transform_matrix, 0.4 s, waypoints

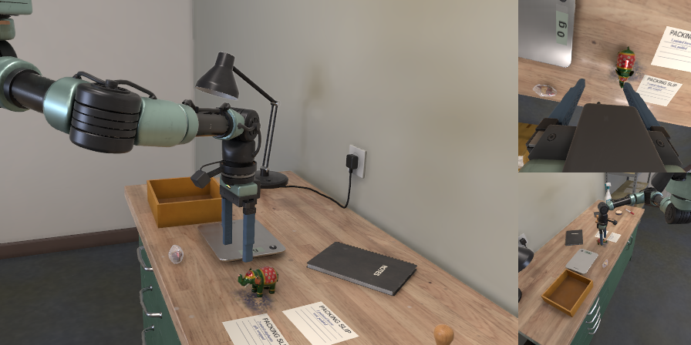R 194 -396 88, 0 0 -100, -79 -61 0, 74. Camera -675 -542 505, 95 12 -29, 13 -99 2
matrix: 0.608 -0.794 0.002 0.194 -0.794 -0.608 0.004 -0.396 -0.002 -0.004 -1.000 0.088; gripper: 0.074

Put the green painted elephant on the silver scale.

matrix: 0.609 -0.793 0.002 0.186 -0.793 -0.609 0.005 -0.435 -0.003 -0.004 -1.000 0.077
